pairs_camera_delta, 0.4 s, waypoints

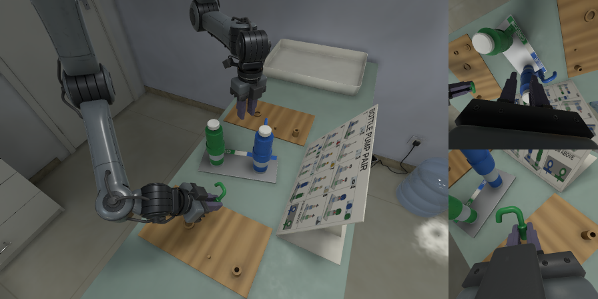R -27 157 670, 61 20 77, 48 68 -55, 17. L 69 -118 720, -1 67 74, 86 -38 35, 28. Base. Camera 724, -4 -65 -76

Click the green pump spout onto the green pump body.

R: position x=+44 y=-99 z=+45 rotation rx=+12.2 ry=+16.5 rz=-17.1 grip=-17 | L: position x=-30 y=+47 z=-53 rotation rx=-1.1 ry=-1.7 rz=+0.1 | base forward=+1 left=+0 turn_left=+0.0
